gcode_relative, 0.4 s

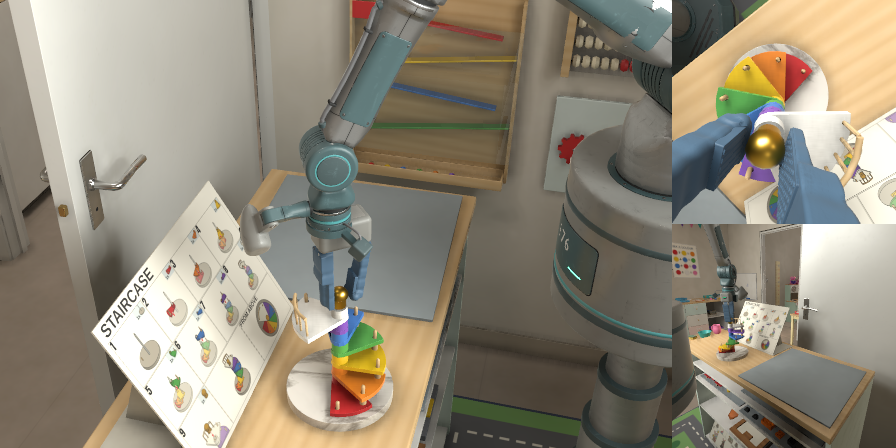R 565 29 210, -1 1 -100, 97 24 0, 26. Base. Camera 711 1055 1044, -12 -82 -56, -99 15 -1

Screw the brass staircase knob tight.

G91 G1 X-3.1 Y-10.6 Z-0.2 A-0.5 B-0.5 C-51.2 S0.0
